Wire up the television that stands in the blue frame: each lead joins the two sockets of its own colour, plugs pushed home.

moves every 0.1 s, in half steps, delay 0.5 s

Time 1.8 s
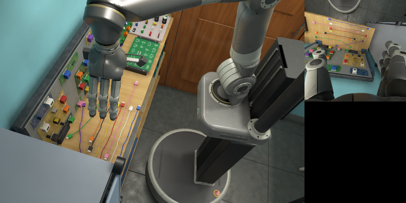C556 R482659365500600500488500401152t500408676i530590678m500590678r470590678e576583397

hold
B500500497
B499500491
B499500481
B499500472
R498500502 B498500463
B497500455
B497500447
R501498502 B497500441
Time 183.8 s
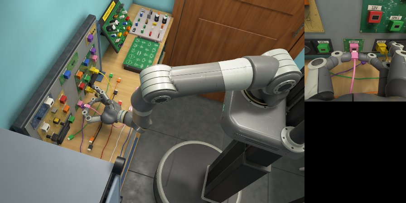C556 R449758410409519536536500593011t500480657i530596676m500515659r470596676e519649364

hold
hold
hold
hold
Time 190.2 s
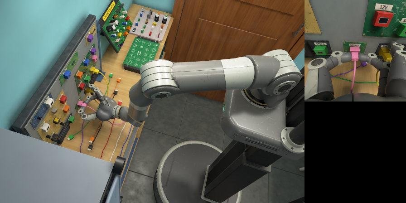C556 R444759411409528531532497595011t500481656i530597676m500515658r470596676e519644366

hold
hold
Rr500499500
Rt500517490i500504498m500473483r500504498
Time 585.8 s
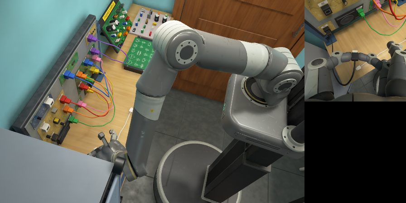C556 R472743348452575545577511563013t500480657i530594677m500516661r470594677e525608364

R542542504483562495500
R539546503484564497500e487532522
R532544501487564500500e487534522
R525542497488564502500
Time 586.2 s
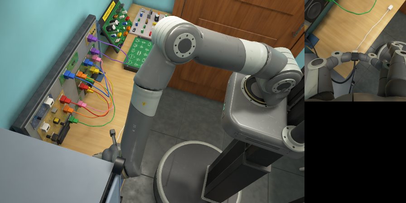C556 R485749348479587546596509527013t500480657i530594677m500516661r470594677e525608369

R518540498489566504500
R514538497491568505500
R511536496491570505500
R509536495494572507500
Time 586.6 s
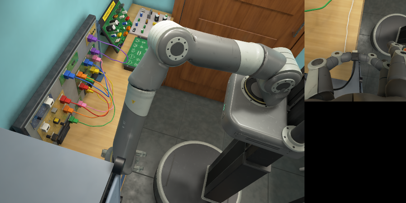C556 R495759348502592539597507478013t500480657i530594677m500516661r470594677e522614372

R507536495494572507500
R507538495495564508500
R506538498496556508500e496520512
R506540498497546510500
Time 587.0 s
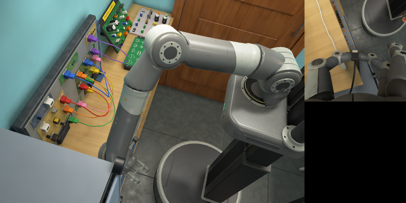C556 R499766348515595529577507437013t500480657i530594677m500516661r470594677e520620375

R504546499496536512500
R504550499495528515500
R503552501493522515500
R503550501495514515500
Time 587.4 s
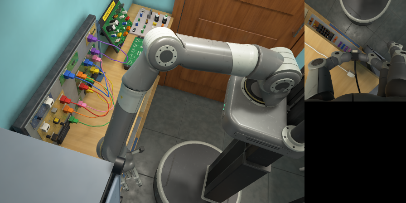C556 R501776346521597513527507404013t500480657i530594677m500516661r470594677e519625377

R500546500498508511500
R497542499499504509500
R498538501501502508500
R498530501500500506500
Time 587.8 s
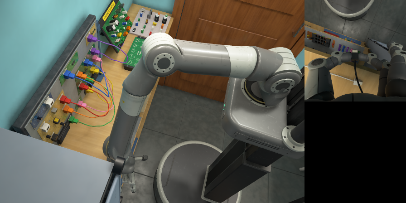C556 R502787345515599505500505400013t500480657i530594677m500516661r470594677e519629376

R499520503499500504500
hold
R500502500
hold
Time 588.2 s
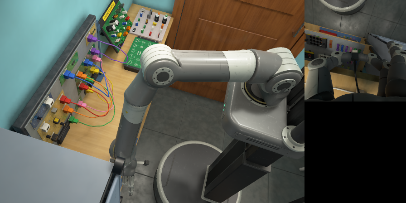C556 R501797345507600503493503400013t500480657i530594677m500516661r470594677e518635370

hold
R501502502t500503499m500492496
Rt500501500m500497499
Rt500499500m500501500
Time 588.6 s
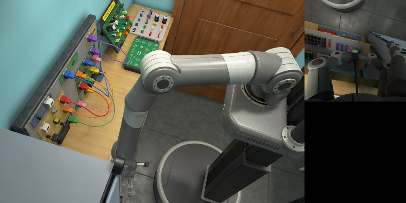C556 R501801346505600503493503400012t500480657i530594677m500516661r470594677e519638367

Rt500498500m500502500
Rt500496500m500503500
Rt500495500m500504500
Rt500493500i500515492m500507499r500515492
Rt500497500i500517491r500520489
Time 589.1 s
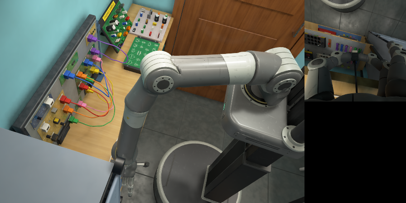C556 R501801346505600503493503400013t500480657i530594677m500516661r470594677e519638367

Ri500517490r500520488
Ri500515489m500501500r500516489
R500498500i500513490r500512490
R496496499502500499500i500511491r500509493
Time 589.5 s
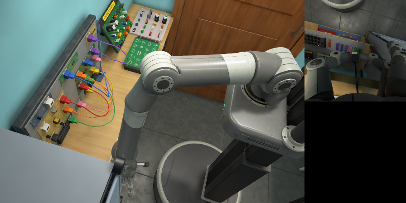C556 R501801346505600503493503400020t500476658i530594677m500519661r470594677e519638367

R493492498506498500500
R491492499506498500500i500504497
R493492498504500499500
R496494499
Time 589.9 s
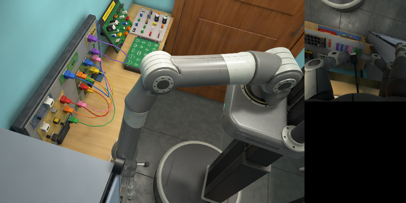C556 R501801346505600503493503400028t500473657i530611668m500525660r470613666e519638367

R498498501502500499500
Rr500500499
hold
R501500502501500502500r500501499
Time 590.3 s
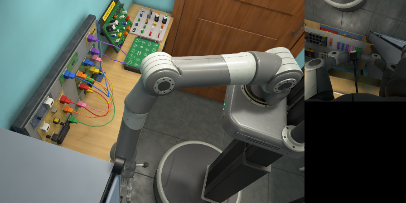C556 R499800346505600506494506400028t500473657i530624657m500525660r470625657e519638365

R497500503501500508500r500505496
R495498504500498513500r500505496
Rr500503497
hold
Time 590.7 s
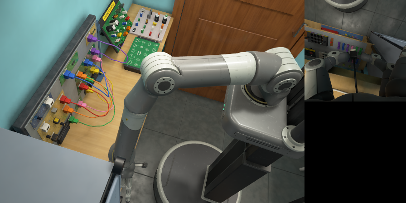C556 R499799345506600507493507400028t500473657i530625657m500525660r470624658e519638365

hold
Rr500503497
Rt500504500m500496500r500502498
Rt500505500m500495500
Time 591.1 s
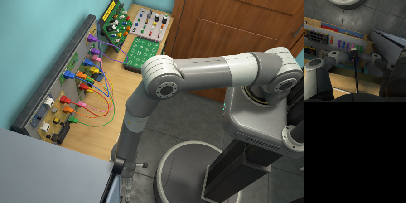C556 R498799346502600507493508401028t500473657i530625657m500525660r470624658e520636359

Rm500495500
Rt500503500m500495500r500503497
Rt500503500m500495500
Rm500495500
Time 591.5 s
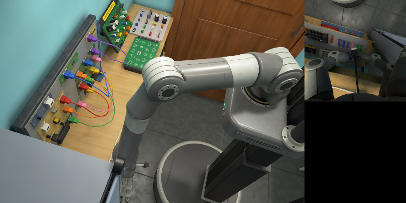C556 R498799346499600508494508400028t500473657i530625657m500525660r470622659e521635358

Rt500499500m500499500
Rt500500499i500498501m500497498r500502498
Rt500502498i500495505m500494496r500499501
Rt500504498i500492506m500493496r500495504
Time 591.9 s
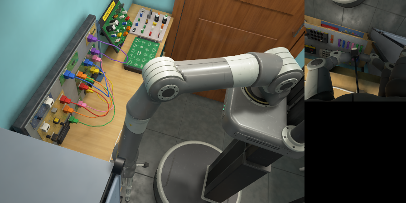C556 R498799346499600508494508400018t500478658i530625657m500519660r470621660e521635358

R500498500i500492506m500494497r500493506
R502494499t500504499i500492506r500492506
R506488498t500502499i500492506m500497499
R508480497499500496500t500502500i500492505m500498500r500498501
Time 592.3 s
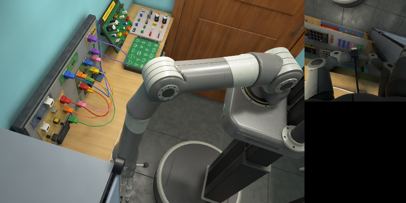C556 R498799346500600508494508400016t500478658i530624657m500517661r470621661e521635358

R508472497499502492500i500492505r500503498
R508468499500502487500m500497498r500505496
R508468499499500485500t500502499i500498501m500497498
R506470498500502487500i500499501m500496498
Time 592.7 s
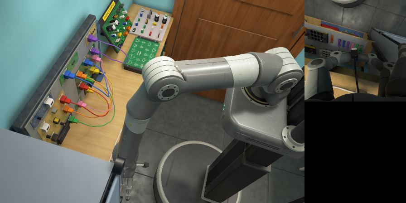C556 R498799346500600508494508400014t500479657i530615664m500516659r470614666e521635358

R506476498498502490500t500503499i500498501m500495498r500503498
R504486499499500492500t500502499i500496502m500496498r500503498
Ri500498501m500497499r500504497
Ri500501499r500504497
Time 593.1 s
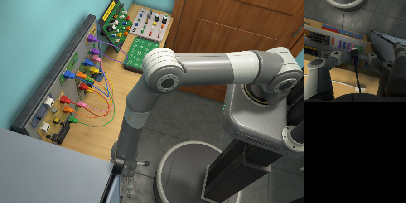C556 R500793345505600507493508401015t500479658i530606670m500517660r470610669e520631364

Ri500503498
Ri500503498r500501499
R500496500500498500500t500503498i500504498m500494497
R500484500499492498500t500506497i500501500m500489494
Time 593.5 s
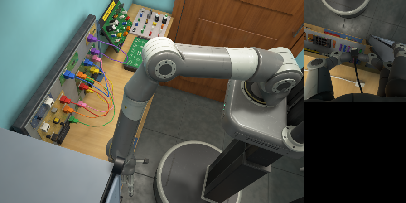C556 R501788345513599507494507400014t500479658i530604672m500516660r470610669e519629371

R500470500498484494500t500510495i500497502m500484491r500496503
R499458503499476492500t500511495i500492504m500482490r500493504
R499454503500468489500t500513493i500492504m500480488r500493505
R499458503502460489500t500515492i500493504m500477486r500495503
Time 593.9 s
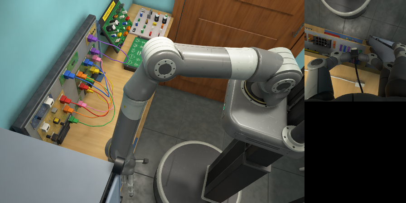C556 R502788345513599507494508400015t500479658i530605671m500517660r470613666e519629372

R497464503503452490500t500517490i500495503m500474483r500494503
R493464505503444490500t500518489i500496502m500471480r500498501
R493466505505438490500t500519488m500470479r500497502
R491468505507432491500i500498501r500496502e503490490
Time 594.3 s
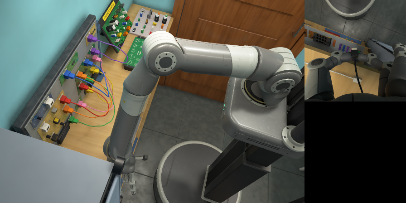C556 R501782345516598508506507400012t500480657i530604672m500515659r470610669e519626375

R491466505508430493500r500497502e504486488
R489464506509432495500r500499500e505482485
R485464505511432494500r500499500
R482462504511436496500
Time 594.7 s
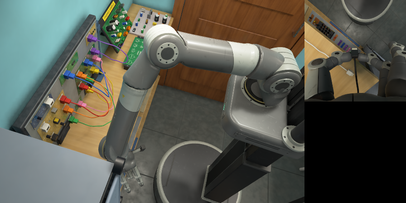C556 R501774346519597515537507407012t500480657i530597675m500515659r470603673e520622378

R475458501512438498500r500497501
R470456500515436499500r500497501
R463456499515438501500r500496501e510474486
R459458498516440503500e509478488
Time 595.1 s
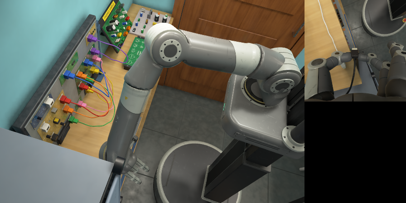C556 R498765348512595530583507444011t500480657i530595676m500515659r470600674e521619375

R452460498517440505500e510476486
R451466499517444506500e510480486
R447472500519448510500e508486486
R444480499520452514500e505496483
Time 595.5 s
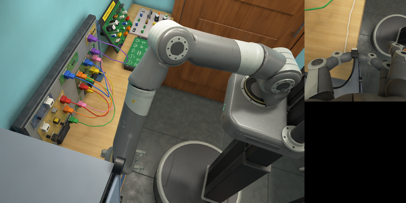C556 R493756349496591541599507493011t500480657i530595676m500515659r470597675e523613371

R438486499521454516500
R432488501522456520500
R427490505521460522500
R430494506517466524500
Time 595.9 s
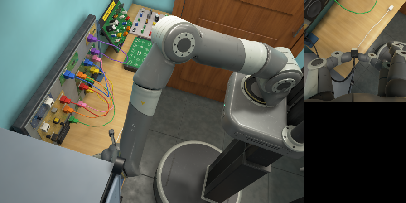C556 R482747348473585546592508539011t500480657i530595676m500515659r470594676e525608369

R432498512515470524500e490528497
R433502516513474523500
R437506521509480520500
R444506521506484517500
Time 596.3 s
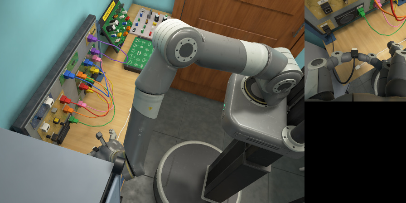C556 R469743348451575545574508567011t500480657i530595676m500515659r470594676e525608365

R450506520505488513500
R458504520503490509500
R466500519502492506500
R476498517503494503500
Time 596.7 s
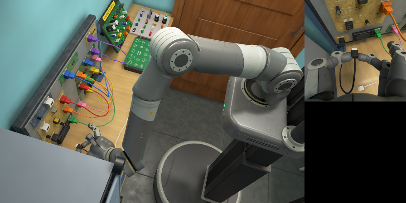C556 R451741350427557537550508586011t500480657i530595676m500515659r470594676e524614364

R485498512t500516491i500497501m500474484r500497502
Rt500513493i500494502m500479488r500494503
Rt500509495i500494502m500484492r500493503
Rt500508496i500498501m500486493r500498501
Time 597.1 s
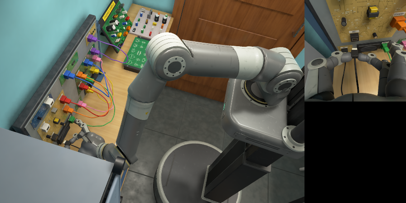C556 R439742354418548532540508591011t500480657i530595676m500515659r470594676e522620365

Ri500502499r500502499
hold
Ri500503499r500504498
R498500501500498500500
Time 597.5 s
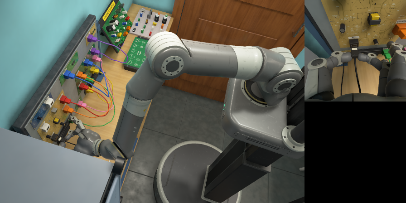C556 R435742356417546530537507592011t500480657i530593677m500515659r470593677e521620367

R493502505499498503500
R491502505499498503500
R491502503499498503500i500501499r500501500
R491500503
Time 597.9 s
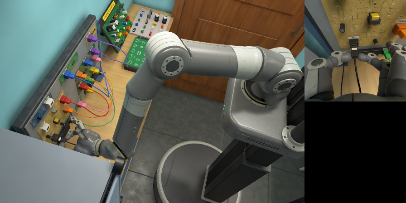C556 R435742356417546530537507592012t500480657i530592677m500515660r470591678e521620367

R492500503
R492498503
R491498503
R487498505t500510495m500483491
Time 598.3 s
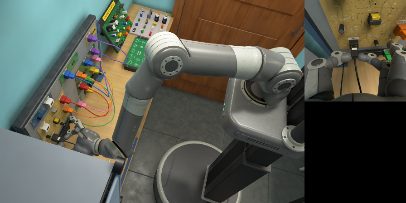C556 R434742357416545529536508593012t500480657i530593677m500515660r470594676e521621367

R485498505t500512493m500480488
R483498506t500514492m500477486
R481498507t500516491m500474484
R477498508t500518490m500471481
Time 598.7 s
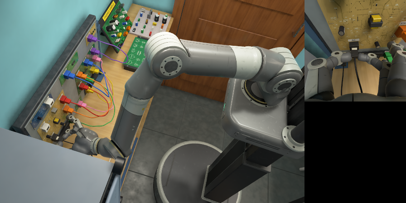C556 R433742357415545528536508593012t500480657i530594676m500515659r470594676e521622368

R476496509t500519490m500469480
R473496512m500469479
R469496514
R466496512
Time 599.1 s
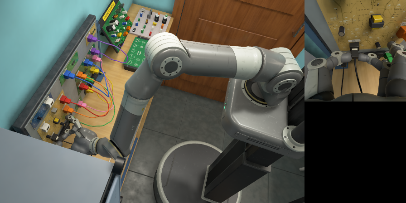C556 R432742357415545528536508593012t500480656i530594676m500515659r470594676e521622368

R464496513
R463494516
R467494514
R473494512
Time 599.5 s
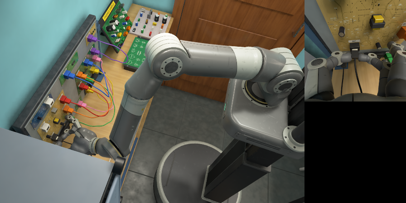C556 R431743358415545528536508593012t500481656i530594676m500516658r470594676e521623368

R486494507
R493494505
R493494505
hold
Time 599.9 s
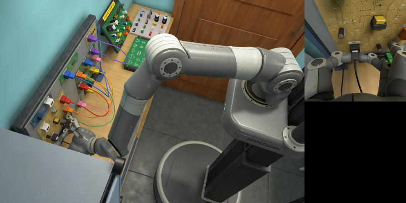C556 R430743358416545529536508593012t500481655i530594676m500516657r470594676e520623368

hold
R491494505498502494500
R489492506496504489500
R489492506493504488500
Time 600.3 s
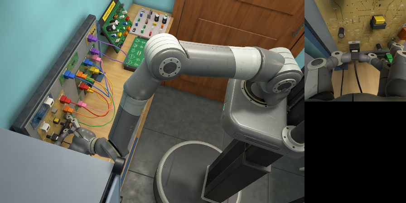C556 R430743358415545529536508593012t500481656i530594676m500516658r470594676e520623368

R489492506494502489500
R488494507495502493500
hold
hold
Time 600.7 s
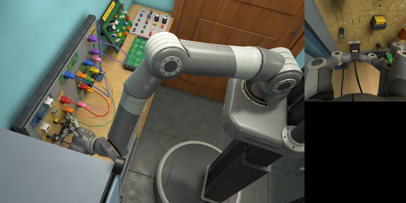C556 R430743358417548529537507593011t500481656i530594676m500516658r470594676e521622368

R484494508
R477494508
R474494510
R470494511501500502500
